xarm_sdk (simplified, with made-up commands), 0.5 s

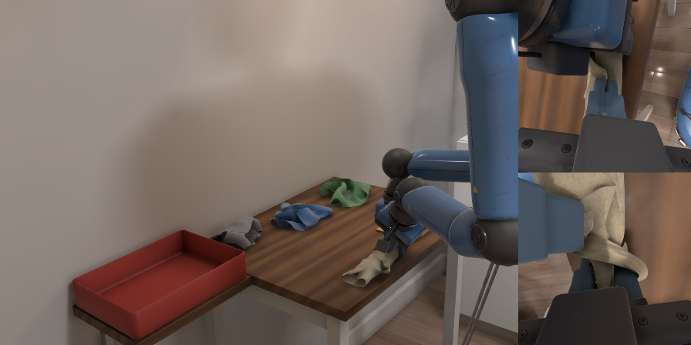R 388 -52 16, 0 0 -100, 100 8 0, 25. L 365 12 60, 48 -38 -79, -86 -4 -50, 2. Base. Camera -336 1121 702, 67 -66 -33, -71 -70 -5
right.set_servo_cartesian([387.8, -51.9, 16.1, 179.8, 0.1, 94.6])
right.set_gripper_position(223)
left.set_servo_cartesian([365.2, 11.9, 60.2, -147.6, -20.2, -99.8])
left.set_gripper_position(18)
base.move(0.0, 0.0, 0.0)

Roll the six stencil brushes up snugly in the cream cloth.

right.set_servo_cartesian([388.7, -52.4, 15.5, 179.9, 0.2, 94.4])
right.set_gripper_position(212)
left.set_servo_cartesian([359.4, 9.3, 55.2, -143.6, -21.4, -103.3])
left.set_gripper_position(26)
base.move(0.1, 0.0, 0.0)
